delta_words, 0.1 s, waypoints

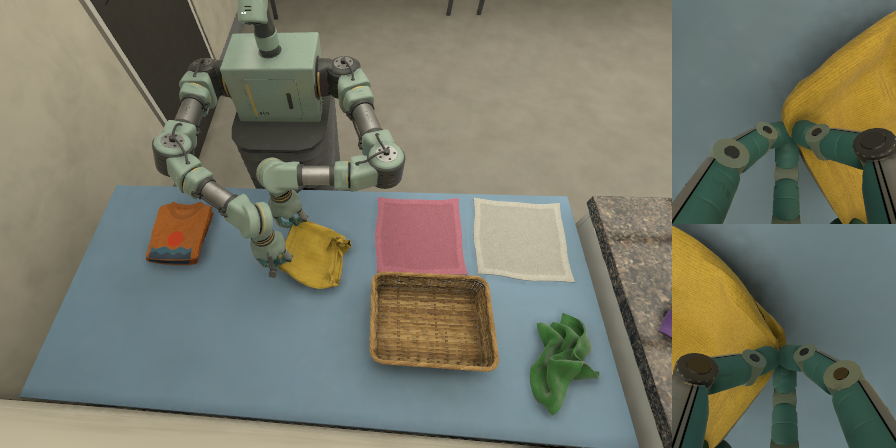R -240 949 426, 0 100 0, -97 0 25, 0, tips 0 -12 144, 6 0 147, -4 3 147. L -204 948 554, 0 100 0, 97 0 -25, 0, tips 0 15 144, 4 1 148, -5 0 147. Base. Camera 1835, -6 87 49, 100 7 0

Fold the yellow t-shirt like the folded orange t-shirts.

R right 10 up 25 tipaway 0 open 44t500526483i461481459m536479461 L right 10 up 20 tipaway 0 open 45t500473482i460520457m538519460 B500500500
